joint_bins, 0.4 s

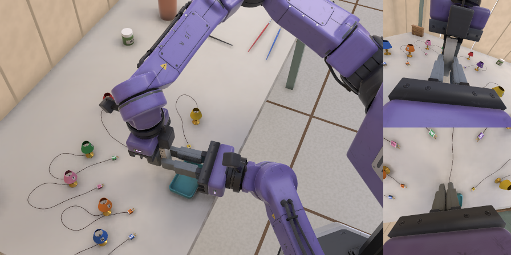R joints -52 131 -130 97 81 101 45, 508 -287 52, -8 -7 -99, -62 -78 10, 7. L joints 51 -5 99 93 -46 64 63, 483 -261 73, 80 -60 -3, -59 -80 11, 19. Torso joints 591. Camera 590 196 774, -20 -58 -79, -94 33 -1

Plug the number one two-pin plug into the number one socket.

128 128 128 129 128 128 129 0 128 128 128 128 128 128 128 0 128
